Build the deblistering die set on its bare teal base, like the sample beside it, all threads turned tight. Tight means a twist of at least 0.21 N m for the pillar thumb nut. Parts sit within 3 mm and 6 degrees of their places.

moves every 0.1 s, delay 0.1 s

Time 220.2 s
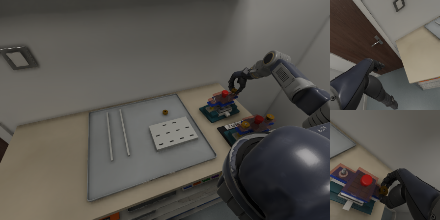C544 R590618409501600500479500598021t515529624i524564625m506565625r490543556l478542551e601565306 L359563236500600500556500417096t515512623i521394624m504394625r487393622l472396602e392565162 E466544

R501499500500538501500t501513496i499494498m500494498
R501500499500538501500t501511497i499495499m500494498e496488507
R501500499500540500500t501510497i499496499m500495498e492502514
R501500499500545500500t501509498i499496499
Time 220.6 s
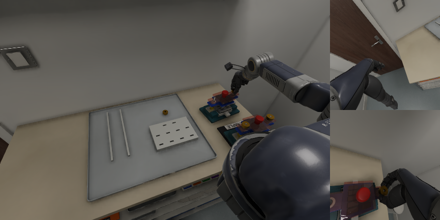C544 R590618408500600500534500594022t515529624i524565625m506566625r490543556l478542551e600561308 L359564236500600500556500417096t515512623i521394624m504394625r487393622l472396602e392566161 E466544

R501500499500550500500
R501500499500551500500t501510498e471496537
R501500499500551500500t501511497
R502500499500551500500t501512497i499495499m500494498e457501541
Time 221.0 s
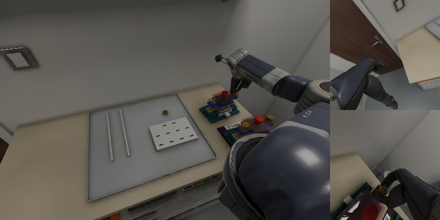C544 R590619409500600500588500547022t515528624i524565625m506566625r490543556l478542551e589560323 L359564236500600500556500417096t515512623i521394624m504394625r487393622l472396602e392566161 E466544

R501500498500545500500t501508498i500497499m500496499
R501499498500526500500t500502500i500499500m500499500
R501500498499502500500t500499500i500501500m500501500
R501500498500477500500t500498500i500503500m500503500
